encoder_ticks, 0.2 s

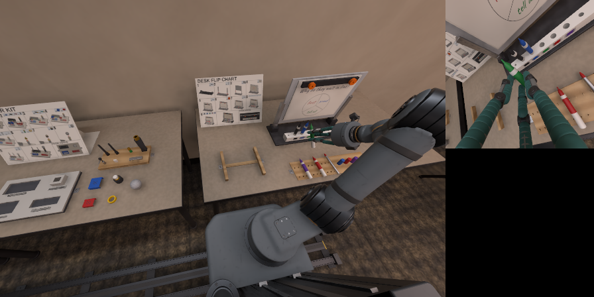R joints 79 -19 23 119 53 52 48, 449 -385 158, 67 14 -73, 13 -99 -7, 26. Torso joints 687. Base. Camera 13 156 734, 60 -11 -79, -17 -98 0
2941,1830,2310,3399,2647,2641,2600,26,687,0,0,2048

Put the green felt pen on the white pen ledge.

2974,1827,2391,3372,2769,2723,2404,18,687,0,0,2048
